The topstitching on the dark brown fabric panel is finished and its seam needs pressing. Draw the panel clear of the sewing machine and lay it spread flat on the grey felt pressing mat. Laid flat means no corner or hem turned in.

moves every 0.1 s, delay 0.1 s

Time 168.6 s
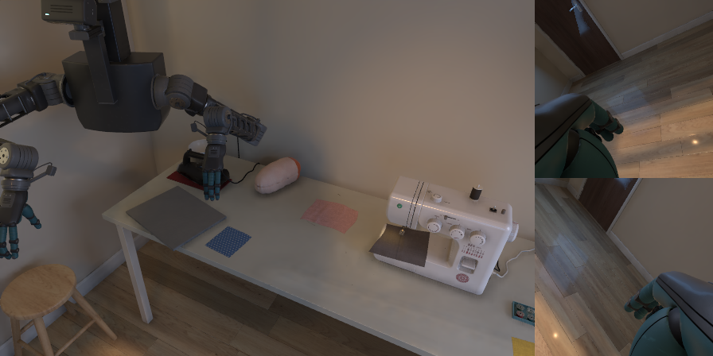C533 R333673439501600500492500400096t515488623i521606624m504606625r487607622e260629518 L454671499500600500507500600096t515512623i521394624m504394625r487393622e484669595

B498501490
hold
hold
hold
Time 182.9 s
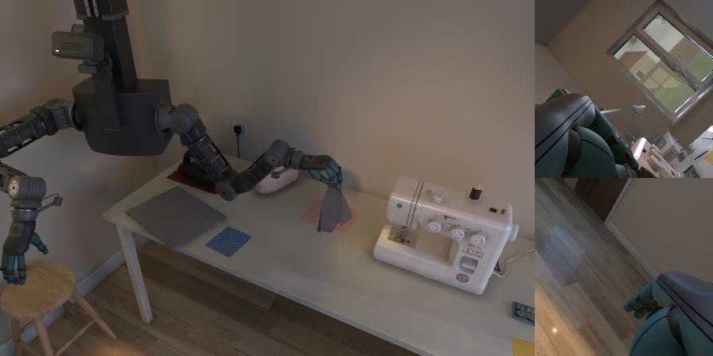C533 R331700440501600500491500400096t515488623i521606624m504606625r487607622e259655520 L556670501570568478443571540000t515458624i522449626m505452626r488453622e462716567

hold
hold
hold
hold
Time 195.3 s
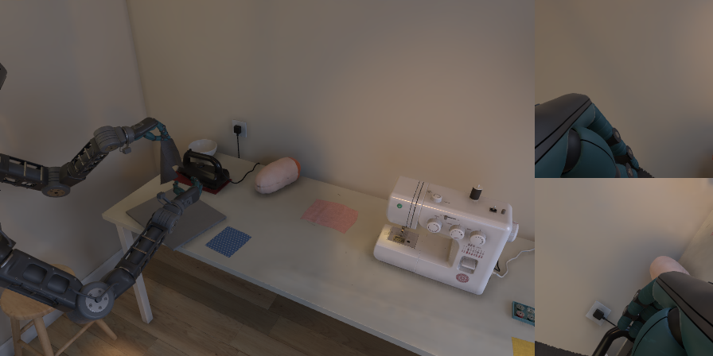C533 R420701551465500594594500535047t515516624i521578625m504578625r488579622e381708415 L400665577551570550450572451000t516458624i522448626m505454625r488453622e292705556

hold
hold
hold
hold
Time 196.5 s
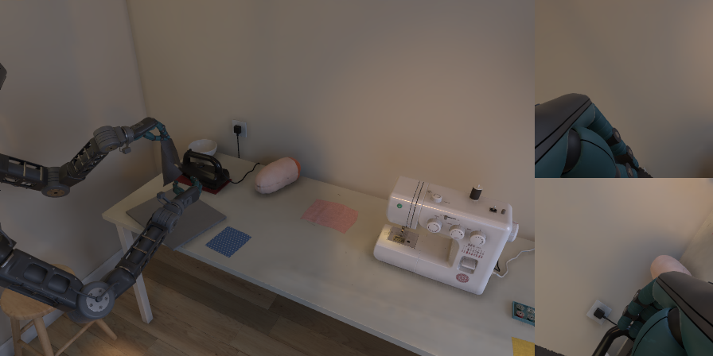C533 R421701551465500594594500535047t515516624i521578625m504578625r488579622e381708415 L400665577551570550450572451000t516458624i522448626m505454625r488453622e292705556

hold
hold
hold
hold
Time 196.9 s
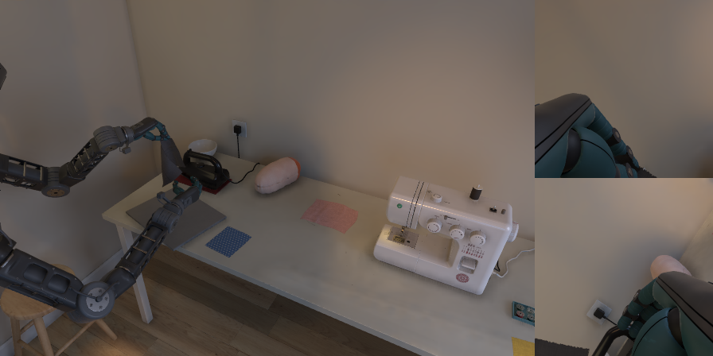C533 R421701551465500594594500535047t515516624i521578625m504578625r488579622e381708415 L400665577551570550450572451000t516458624i522448626m505454625r488453622e292705556

hold
hold
hold
hold
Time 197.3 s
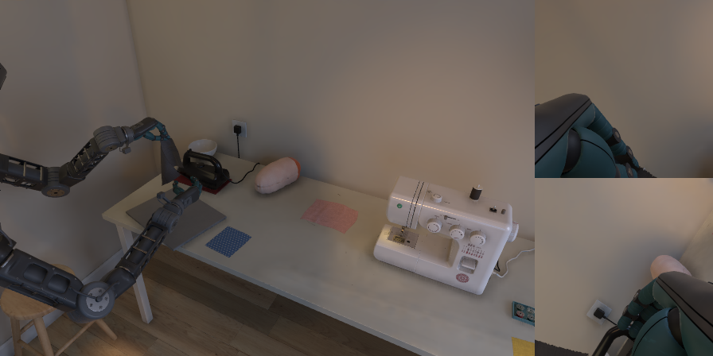C533 R421701551465500594594500535047t515516624i521578625m504578625r488579622e381708415 L400665577551570550450572451000t516458624i522448626m505454625r488453622e292705556

hold
hold
hold
hold
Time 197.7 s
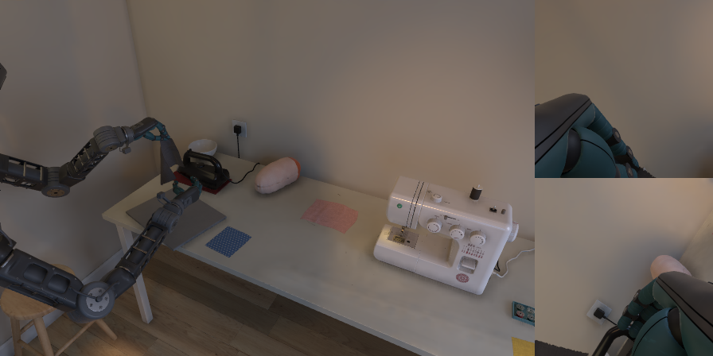C533 R421701551465500594594500535047t515516624i521578625m504578625r488579622e381708415 L400665577551570550450572451000t516458624i522448626m505454625r488453622e292705556

hold
hold
hold
hold
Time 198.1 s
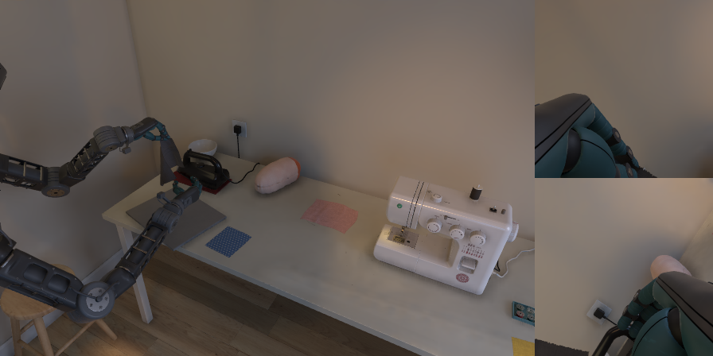C533 R421701551465500594594500535047t515516624i521578625m504578625r488579622e381708415 L400665577551570550450572451000t516458624i522448626m505454625r488453622e292705556

hold
hold
hold
hold
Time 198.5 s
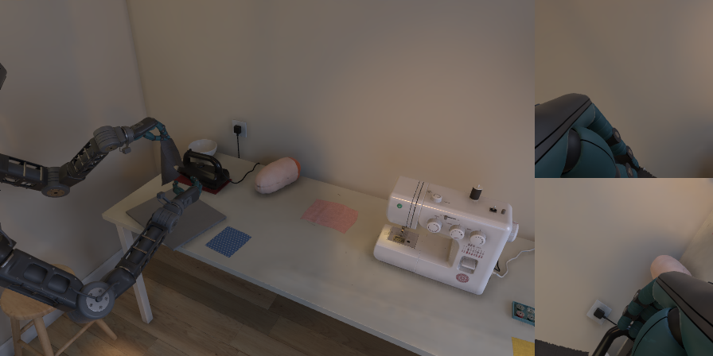C533 R421701551465500594594500535047t515516624i521578625m504578625r488579622e381708415 L400665577551570550450572451000t516458624i522448626m505454625r488453622e292705556

hold
hold
hold
hold
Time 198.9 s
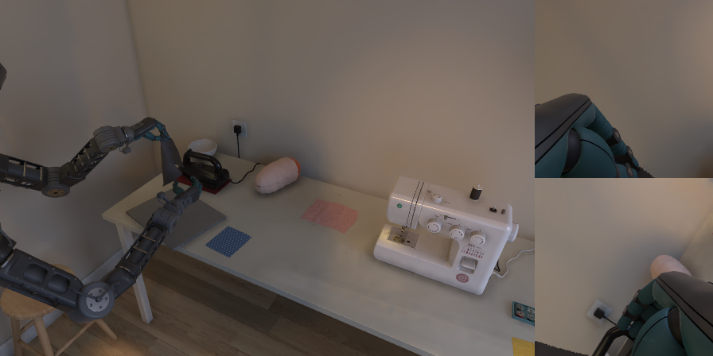C533 R421701551465500594594500535047t515516624i521578625m504578625r488579622e381708415 L400665577551570550450572451000t516458624i522448626m505454625r488453622e292705556

hold
hold
hold
hold
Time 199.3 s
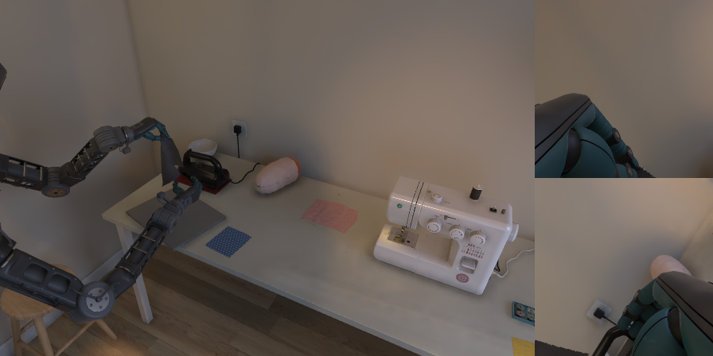C533 R421701551465500594594500535047t515516624i521578625m504578625r488579622e381708415 L400665577551570550450572451000t516458624i522448626m505454625r488453622e292705556

hold
hold
hold
hold
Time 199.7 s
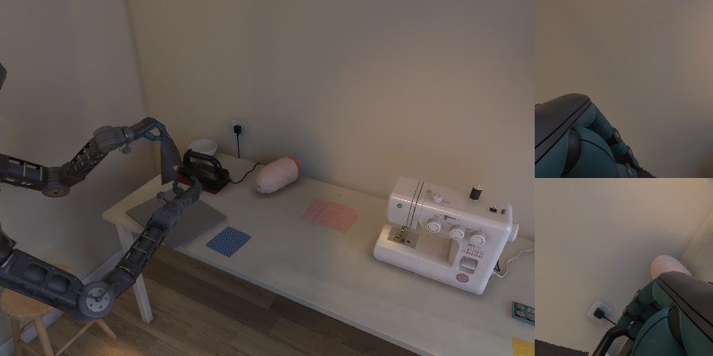C533 R421701551465500594594500535047t515516624i521578625m504578625r488579622e381708415 L400665577551570550450572451000t516458624i522448626m505454625r488453622e292705556

hold
hold
hold
hold
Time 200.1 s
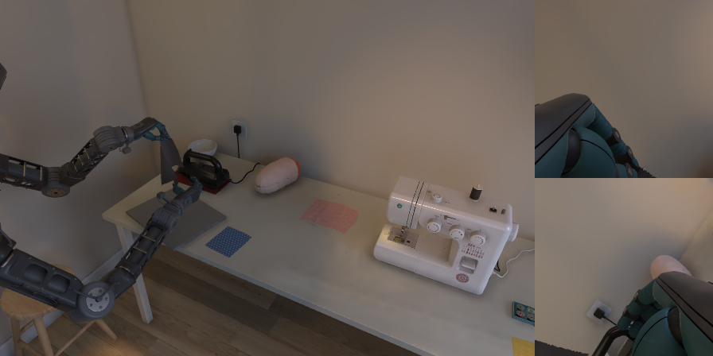C533 R421701551465500594594500535047t515516624i521578625m504578625r488579622e381708415 L400665577551570550450572451000t516458624i522448626m505454625r488453622e292705556

hold
hold
hold
hold
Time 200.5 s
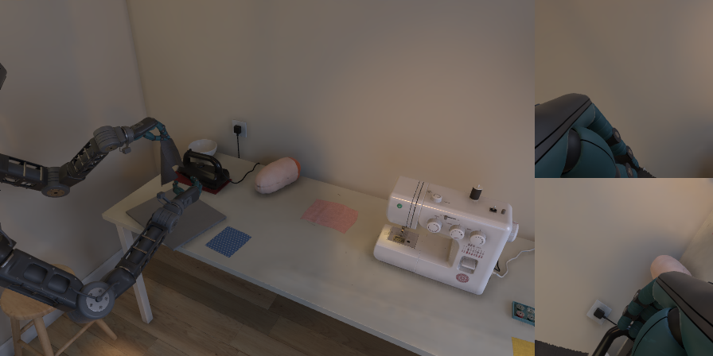C533 R421701551465500594594500535047t515516624i521578625m504578625r488579622e381708415 L400665577551570550450572451000t516458624i522448626m505454625r488453622e292705556

hold
hold
hold
hold
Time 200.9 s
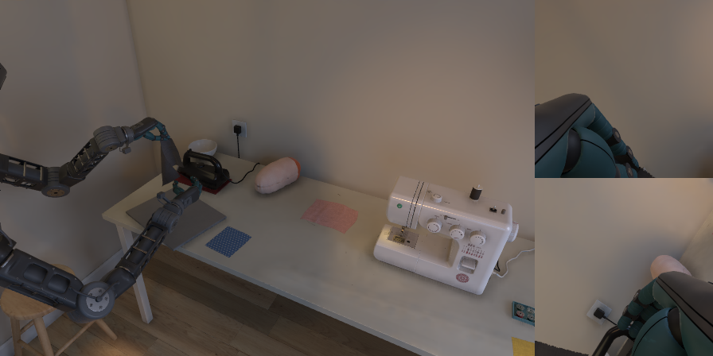C533 R421701551465500594594500535047t515516624i521578625m504578625r488579622e381708415 L400665577551570550450572451000t516458624i522448626m505454625r488453622e292705556

hold
hold
hold
hold
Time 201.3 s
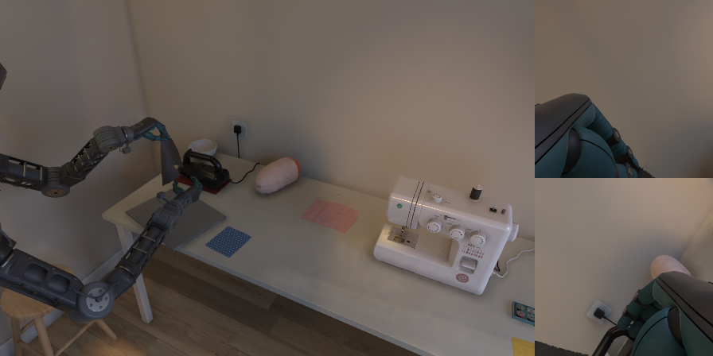C533 R421701551465500594594500535047t515516624i521578625m504578625r488579622e381708415 L400665577551570550450572451000t516458624i522448626m505454625r488453622e292705556

hold
hold
hold
hold
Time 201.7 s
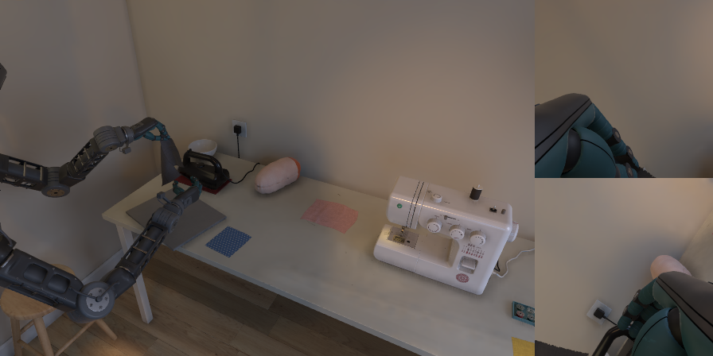C533 R421701551465500594594500535047t515516624i521578625m504578625r488579622e381708415 L400665577551570550450572451000t516458624i522448626m505454625r488453622e292705556

hold
hold
hold
hold
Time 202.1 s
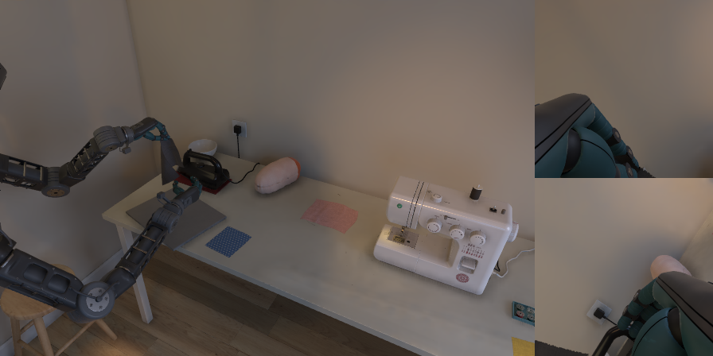C533 R421701551465500594594500535047t515516624i521578625m504578625r488579622e381708415 L400665577551570550450572451000t516458624i522448626m505454625r488453622e292705556

hold
hold
hold
hold
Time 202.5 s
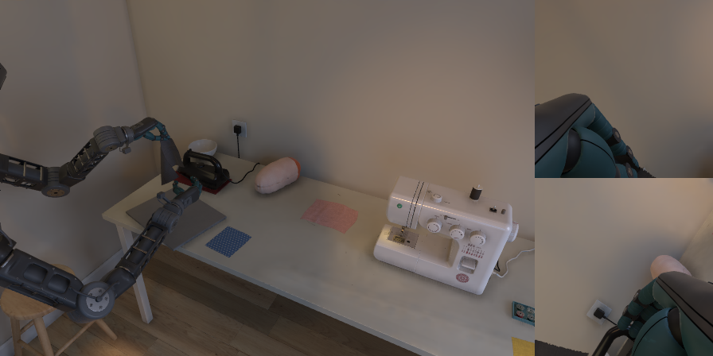C533 R421701551465500594594500535047t515516624i521578625m504578625r488579622e381708415 L400665577551570550450572451000t516458624i522448626m505454625r488453622e292705556

hold
hold
hold
hold
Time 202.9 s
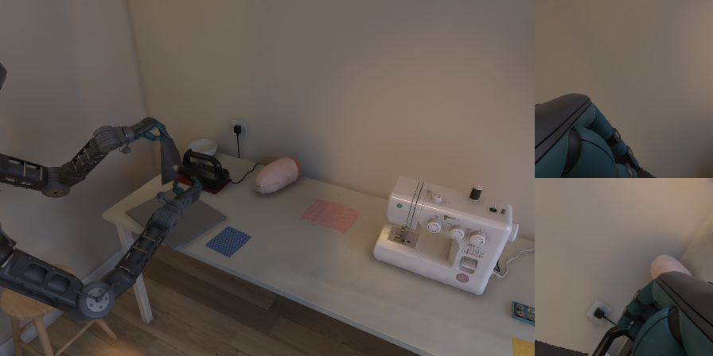C533 R421701551465500594594500535047t515516624i521578625m504578625r488579622e381708415 L400665577551570550450572451000t516458624i522448626m505453625r488453622e292705556

hold
hold
hold
hold
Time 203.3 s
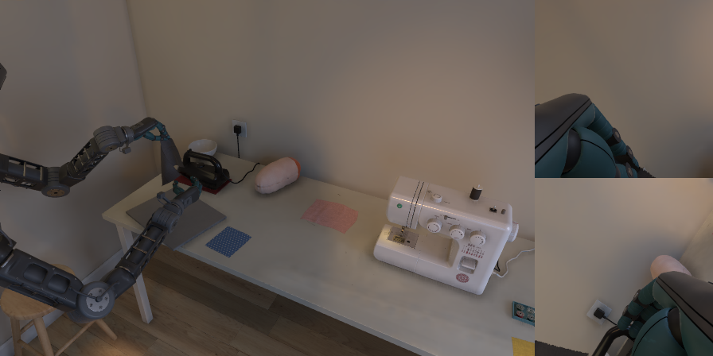C533 R421701551465500594594500535047t515516624i521578625m504578625r488579622e381708415 L400665577551570550450572451000t516458624i522448626m505453625r488453622e292705556

hold
hold
hold
hold
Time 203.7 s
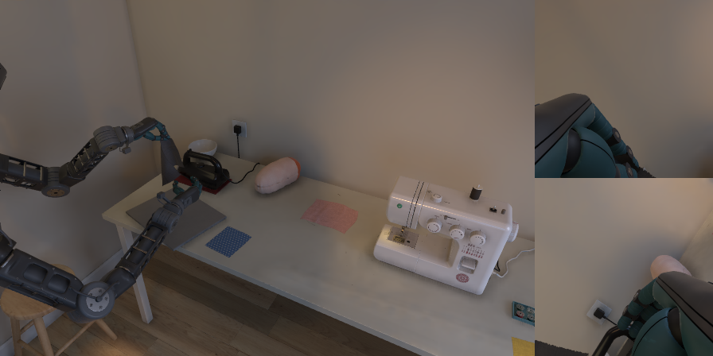C533 R421701551465500594594500535047t515516624i521578625m504578625r488579622e381708415 L400665577551570550450572451000t516458624i522448626m505453625r488453622e292705556

hold
hold
hold
hold
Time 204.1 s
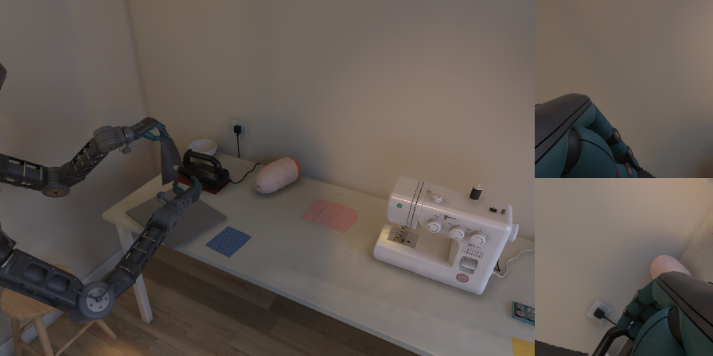C533 R421701551465500594594500535047t515516624i521578625m504578625r488579622e381708415 L400665577551570550450572451000t516457624i522448626m505453625r488453622e292705556

hold
hold
hold
hold
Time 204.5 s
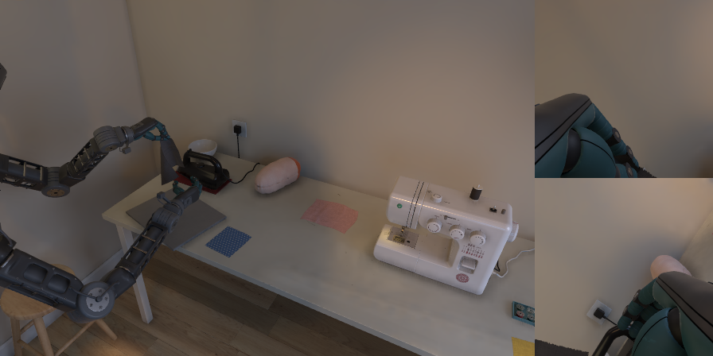C533 R421701551465500594594500535047t515516624i521578625m504578625r488579622e381708415 L400665577551570550450572451000t516457624i522448626m505453625r488453622e292705556

hold
hold
hold
hold
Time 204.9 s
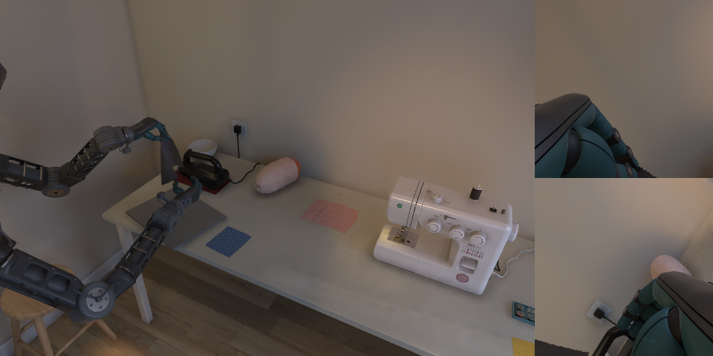C533 R421701551465500594594500535047t515516624i521578625m504578625r488579622e381708415 L400665577551570550450572451000t516457624i522448626m505453625r488453622e292705556

hold
hold
hold
hold
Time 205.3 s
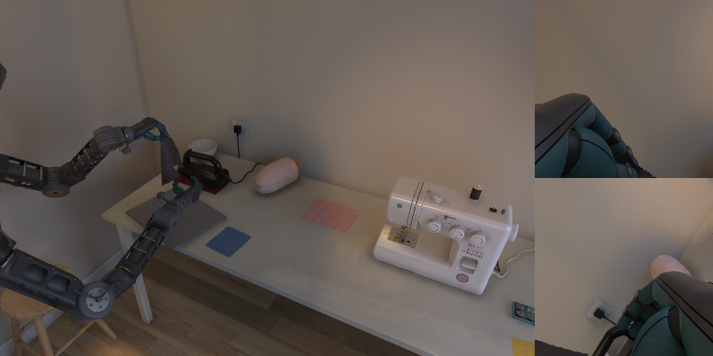C533 R421701551465500594594500535047t515516624i521578625m504578625r488579622e381708415 L400665577551570550450572451000t516457624i522448626m505453625r488453622e292705556

hold
hold
hold
hold
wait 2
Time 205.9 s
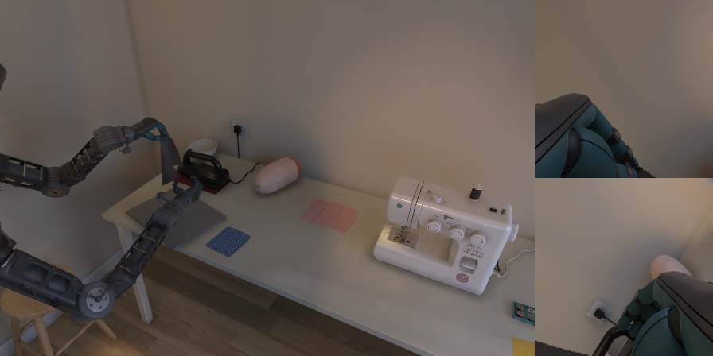C533 R421701551465500594594500535047t515516624i521578625m504578625r488579622e381708415 L400665577551570550450572451000t516457624i522448626m505453625r488453622e292705556

hold
hold
hold
hold
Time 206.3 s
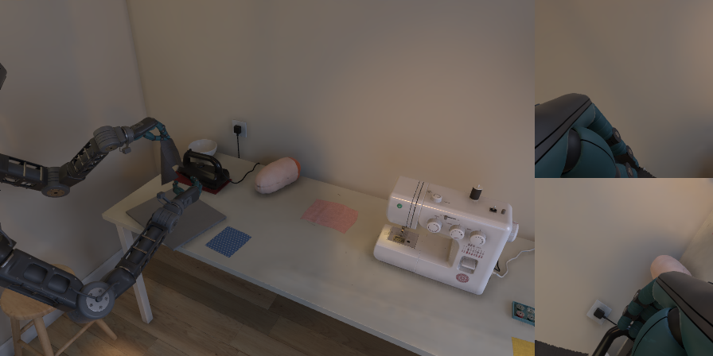C533 R421701551465500594594500535047t515516624i521578625m504578625r488579622e381708415 L400665577551570550450572451000t516457624i522448626m505453625r488453622e292705556

hold
hold
hold
hold
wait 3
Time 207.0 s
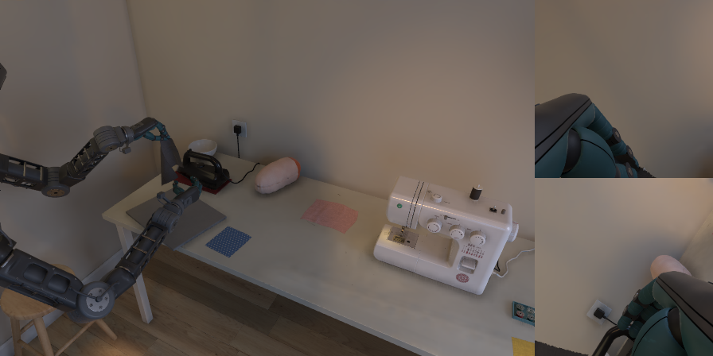C533 R421701551465500594594500535047t515516624i521578625m504578625r488579622e381708415 L400665577551570550450572451000t516457624i522448626m505453625r488453622e292705556

hold
hold
hold
hold
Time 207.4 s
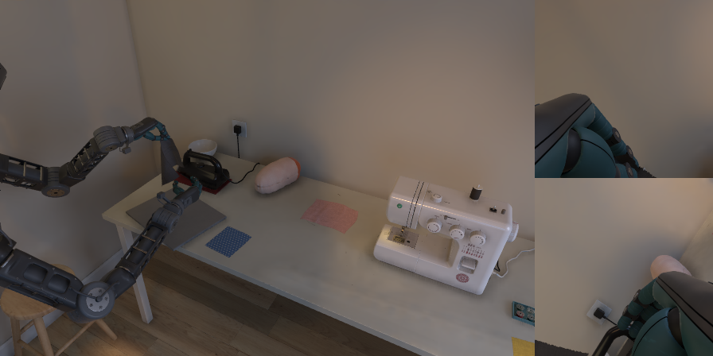C533 R421701551465500594594500535047t515516624i521578625m504578625r488579622e381708415 L400665577551570550450572451000t516457624i522448626m505453625r488453622e292705556

hold
hold
hold
hold
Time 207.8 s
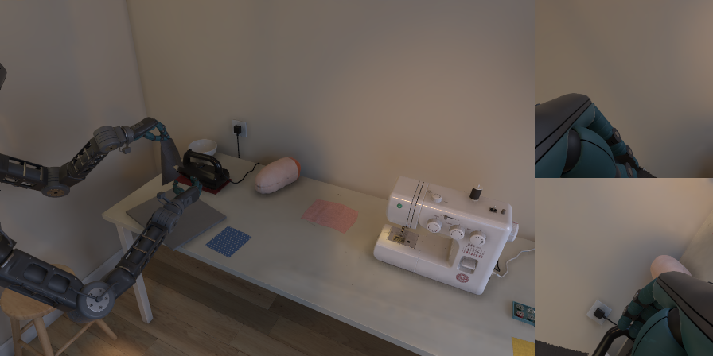C533 R421701551465500594594500535047t515516624i521578625m504578625r488579622e381708415 L400665577551570550450572451000t516457624i522448626m505453625r488453622e292705556

hold
hold
R500498508500498500500
R500496516500496500500
R502493523500495500500
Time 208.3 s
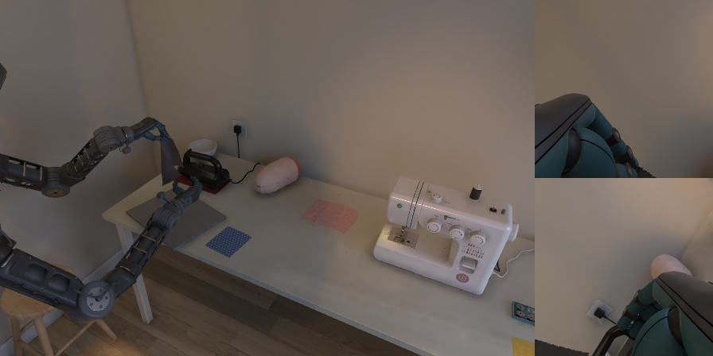C533 R420701553463500593593500537047t515516624i521578625m504578625r488579622e385703417 L400666577551570550450572451000t516457624i522448626m505453625r488453622e292705556

R502494525500495500500
R503494525500495500500
R502495523499495500500
R499495522499496500500
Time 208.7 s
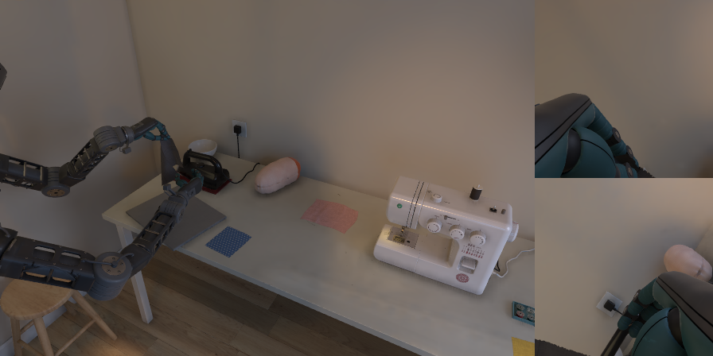C533 R421697564456499590590500544047t515516624i521578625m504578625r488579622e397683426 L400665577551569550450572451000t516457624i522448626m505453625r488453622e292705556

R495497521499497500500
R492499519499498500500
R491499517
R490500515500499500500
